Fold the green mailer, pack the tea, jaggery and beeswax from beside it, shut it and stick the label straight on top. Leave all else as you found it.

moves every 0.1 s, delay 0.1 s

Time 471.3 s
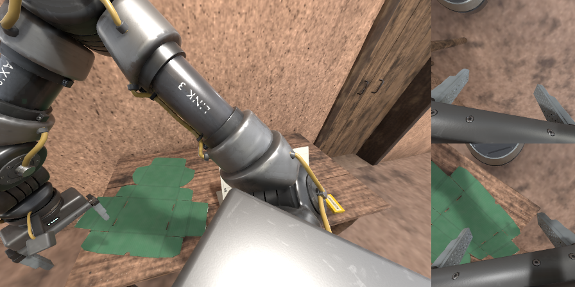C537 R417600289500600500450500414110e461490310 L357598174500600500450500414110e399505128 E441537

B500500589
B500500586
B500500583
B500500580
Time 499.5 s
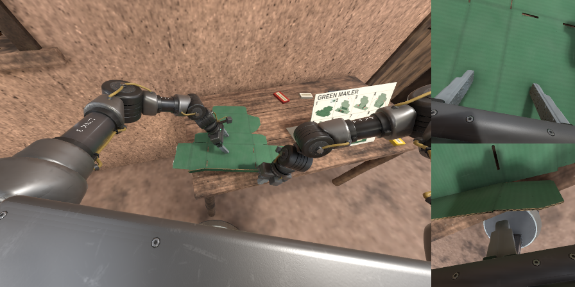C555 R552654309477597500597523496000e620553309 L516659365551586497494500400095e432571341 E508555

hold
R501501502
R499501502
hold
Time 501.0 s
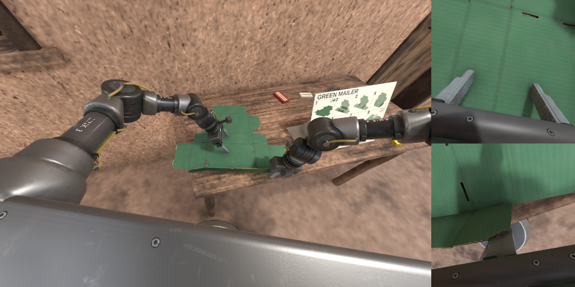C555 R564656322479598501598521497000e625552305 L516659365551586497494500400095e431571342 E508555

R479501538
R468500532
R462501519
R462501509
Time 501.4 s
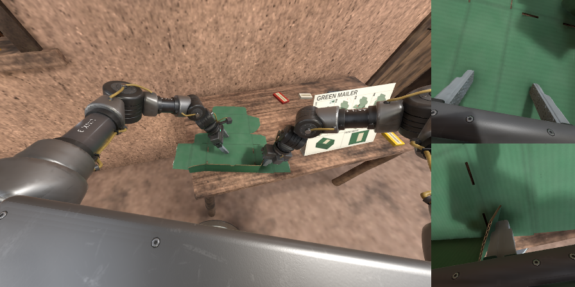C555 R555657336479598501598521497000e612554314 L516661365551586497494500400095e432571341 E508555

R465501497
R468501489
R475501484
R482501484e489501505
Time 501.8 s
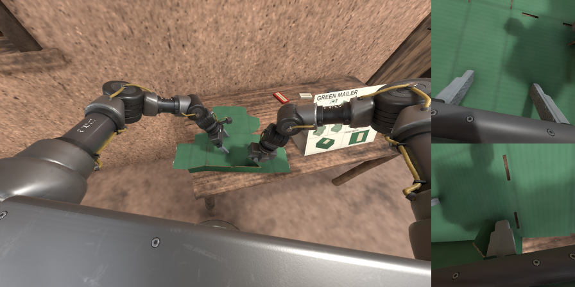C555 R541657334480598501598520497000e604556318 L516661365551586497494500400095e432571341 E508555

R491501489
R498500497
R507496508499500501500
R515492517500498501500
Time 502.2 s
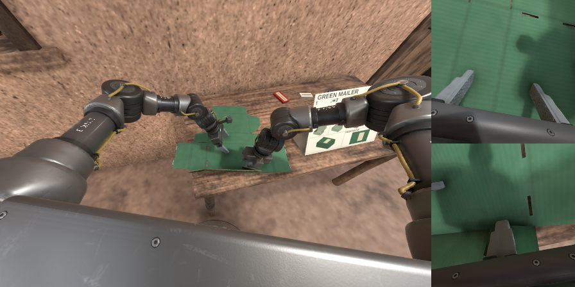C555 R538656330479598501598521497000e603554318 L516660365551586497494500400095e432571341 E508555

R526486520502487500500
R535480517505474500500
R541475508507465500500
R541475501508461500510e529468482
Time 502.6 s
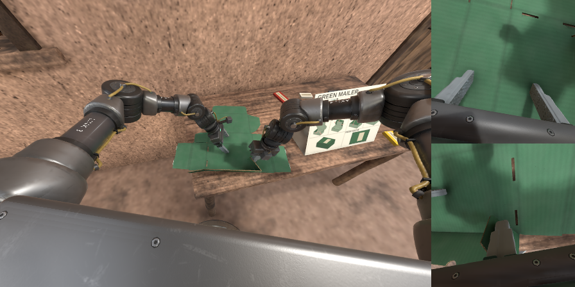C555 R549649337479598500596521521000e612546314 L516660365551586497494500400095e432571341 E508555

R533485507506462498508e512474491
R524496518504465495512e497488501
R519503527503467494500e486498508
R518505529503468494513e487504508
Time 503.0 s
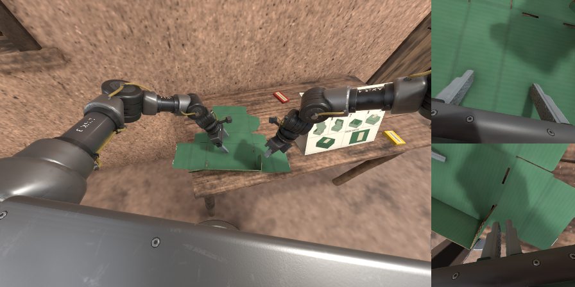C555 R560644339482598499577515562006e614539312 L516660365551586497494500400095e432571342 E508555

R519505528503468494500e487504508
R519504528503468494506e486505508
R519504529503468494500e486507508
R518505529503468494505e488509507
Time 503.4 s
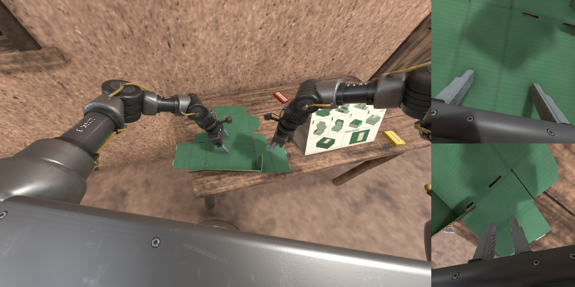C555 R568645351492600497539506592025e608541316 L516660365551586497494500400095e432571342 E508555

R517507530503469495500e484510508
R514512531503473496500e483512509
R510521537502483497500e473521513
R506529538
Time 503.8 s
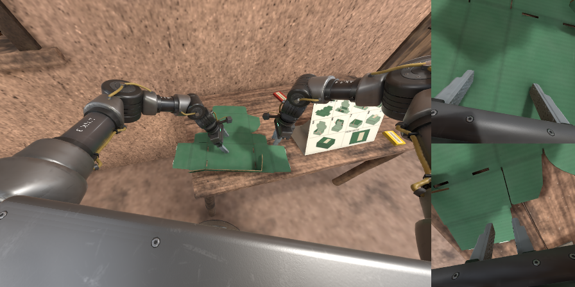C555 R575649363499600499500501600030e600547320 L516660365551586497494500400095e432571341 E508555

R502523527
R501510513
R501502503501500500500
hold
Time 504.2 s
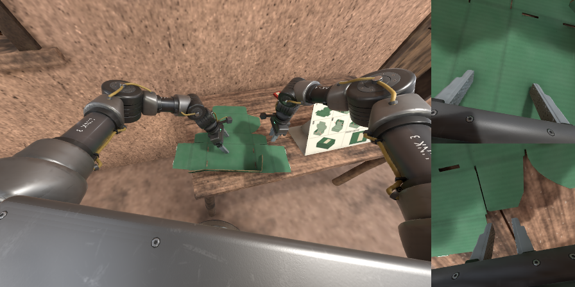C555 R576655372500600499498501600030e593553322 L517660365551586497494500400095e432571341 E508555

hold
hold
hold
R500502502
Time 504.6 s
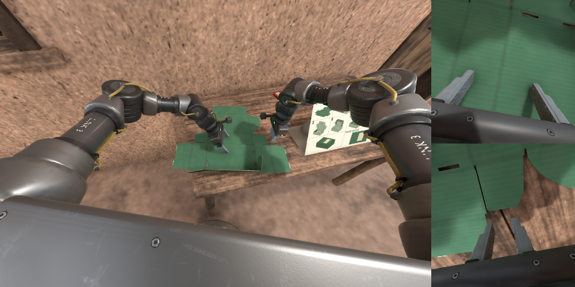C555 R576655372500600500498500600030e594553322 L516660365551586497494500400095e432571341 E508555

hold
hold
hold
R499511502
R498519502
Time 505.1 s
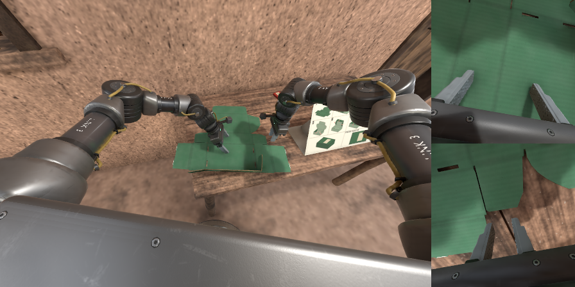C555 R576655372500600500498500600030e593553322 L516660365551586497494500400095e432571341 E508555

R496520502499500500500e491519501
R494512503498500500500e489517501
R492507502
R492503501501499500500
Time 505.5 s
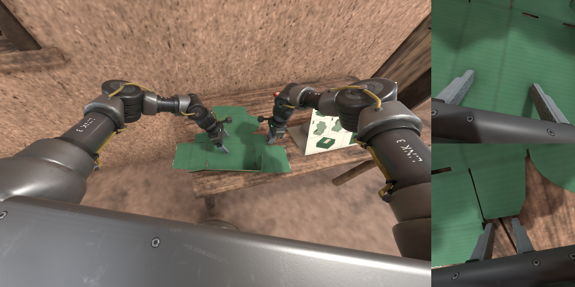C555 R573661372500600498498502600030e588560323 L516660365551586497494500400095e432571341 E508555

R494500501508499499500
R493498501514500500500
R492496501513502501500 L499512497
R492497500508505503500
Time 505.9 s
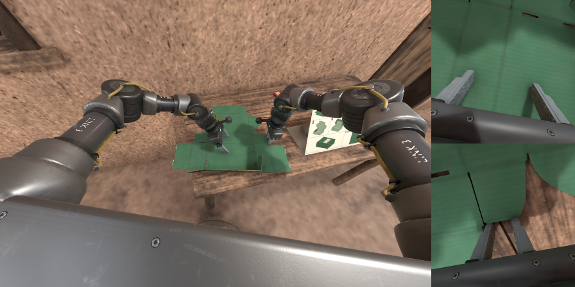C555 R573661373502599511499489599030e597558320 L516660365551586497494500400095e431571341 E508555

R492499500502506503500
R493500500500506503500
R493498500
R492495501
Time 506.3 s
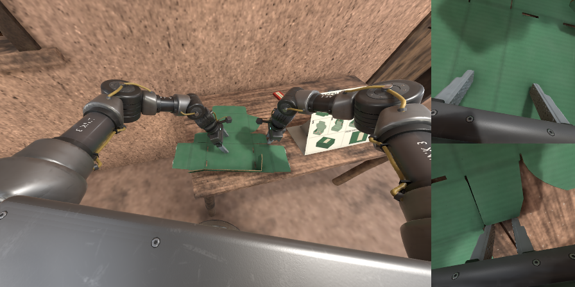C555 R573660372502599515507485599030e599558319 L516660365551586497494500400095e431571341 E508555

R490490501498499505500
R488487501497498508500
R484484501494497512500
R481484502492497516500
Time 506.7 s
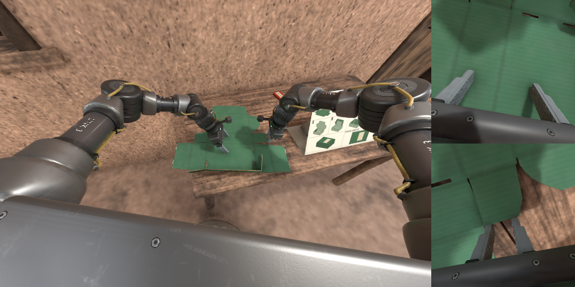C555 R572656372499599513507487599030e600555319 L516660365551586497494500400095e431571342 E508555

R476484502492496519500
R472485502493496520500
R468487502496497516500
R467488502498499511500 L500512497
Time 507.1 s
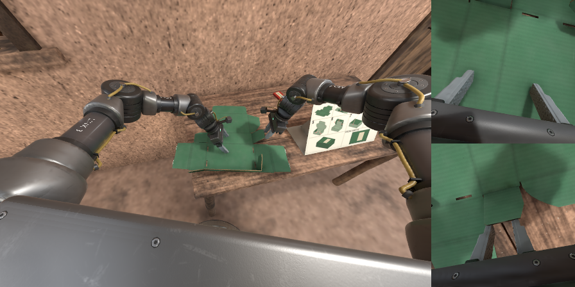C555 R565649373476597503503498600030e602554319 L516660365551586497494500400095e431571342 E508555

R465494502500500507500
R464502502500500506500
R464513502500500507500
R467520502500500506500
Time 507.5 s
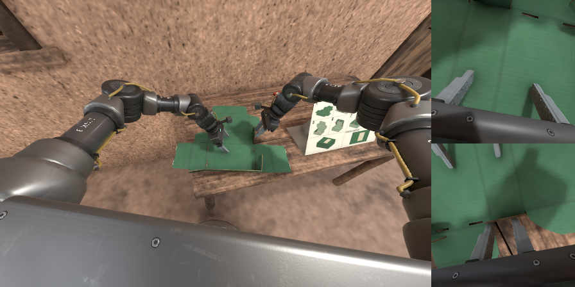C555 R549647373464593501503500600030e598557320 L516660365551586497494500400095e432571342 E508555

R474524502500500504500
R481524502
R488520502
R494514502
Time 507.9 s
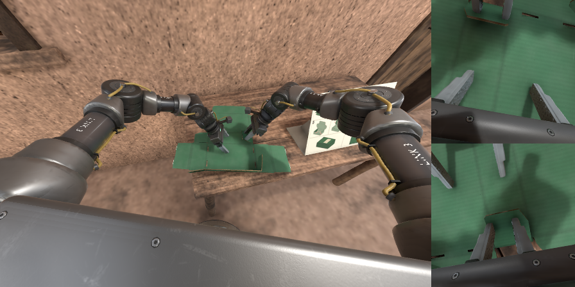C555 R539655373460591501503500600030e591564321 L516660365551586497494500400095e432571341 E508555

R498508501
R501502501
R505491501
R510479501
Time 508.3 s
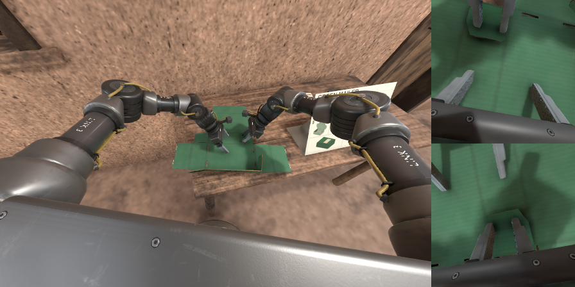C555 R538657373459591501502500600030e591565321 L516660365551586497494500400095e432571341 E508555

R520470501499500495500
R526468501499500491500
R529468501499500487500
R530472498499500486500
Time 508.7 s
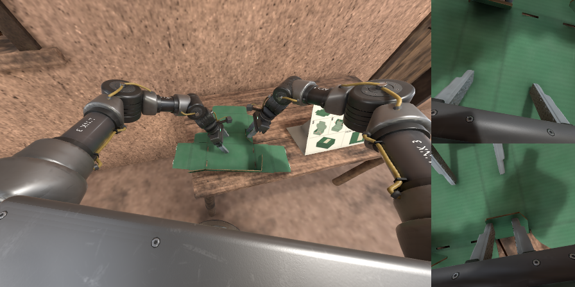C555 R546645373467594501503500600030e596553321 L516660365551586497494500400095e432571342 E508555

R542479487499498482500
R556489475500496480500
R564500467500496482500
R561511465499497487500
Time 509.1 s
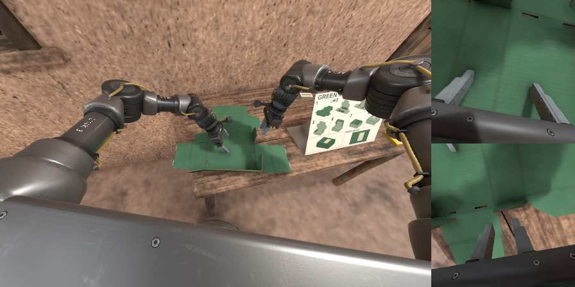C555 R561638368488599501500499600030e600544320 L517660365551586497494500400095e432571341 E508555

R556523465499499492500
R552533465
R549538464
R545536467
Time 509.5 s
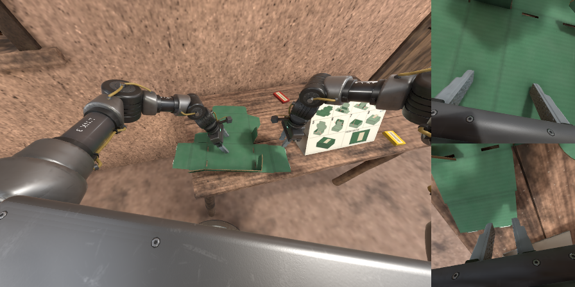C555 R586647352501600500498500600030e620546309 L516660365551586497494500400095e432571341 E508555

R530523478
R512510492
hold
hold
